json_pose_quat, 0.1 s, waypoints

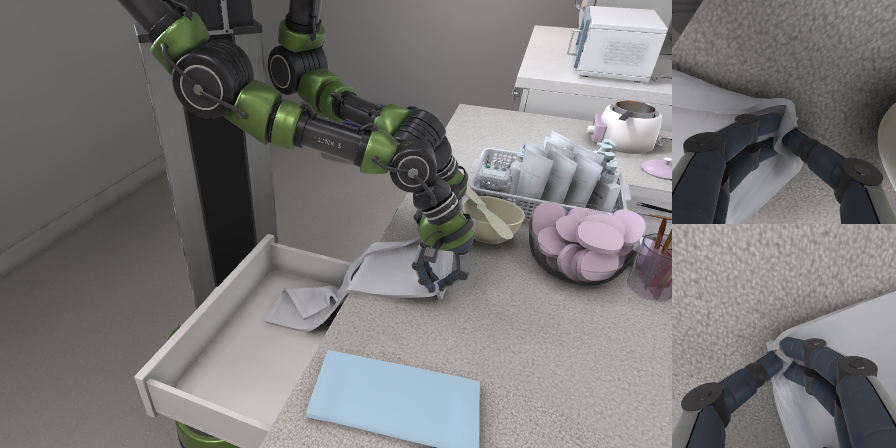R 439 287 800, -3 0 -100, -73 -68 3, 0, tips 0 -9 145, 12 5 146, -12 6 147. L 308 369 801, 0 -3 -100, 10 100 -3, 0, tips 0 6 145, 12 -10 147, -12 -9 147. Camera 990 -140 1375, -77 32 -55, 38 92 0
{"right": {"position": [0.439, 0.287, 0.800], "rotation": [0.009, 0.917, -0.399, -0.015], "gripper": 0.000, "thumb": [0.000, -0.009, 0.145], "index": [0.012, 0.005, 0.146], "middle": [-0.012, 0.006, 0.147]}, "left": {"position": [0.308, 0.369, 0.801], "rotation": [0.001, -0.048, -0.999, 0.013], "gripper": 0.000, "thumb": [0.000, 0.006, 0.145], "index": [0.012, -0.010, 0.147], "middle": [-0.012, -0.009, 0.147]}}

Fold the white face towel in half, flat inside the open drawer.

{"right": {"position": [0.439, 0.286, 0.842], "thumb": [0.000, 0.020, 0.127], "index": [0.012, -0.017, 0.133], "middle": [-0.012, -0.019, 0.133]}, "left": {"position": [0.307, 0.369, 0.842], "rotation": [0.001, -0.048, -0.999, 0.012], "gripper": 0.001, "thumb": [0.000, -0.022, 0.127], "index": [0.012, 0.014, 0.134], "middle": [-0.012, 0.016, 0.134]}}
